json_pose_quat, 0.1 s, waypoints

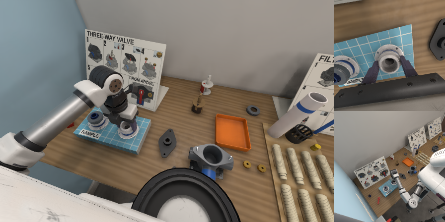R 473 253 886, 0 0 -100, 0 -100 0, 56. Base. Camera 243 21 1334, 60 18 -78, 28 -96 0
{"arm": {"position": [0.473, 0.253, 0.886], "rotation": [0.000, -1.000, -0.001, -0.001], "gripper": 0.056}, "base": [0.000, 0.000, 0.000]}

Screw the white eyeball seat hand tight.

{"arm": {"position": [0.472, 0.254, 0.886], "rotation": [0.001, -1.000, -0.013, 0.003], "gripper": 0.066}, "base": [-0.001, 0.000, 0.000]}
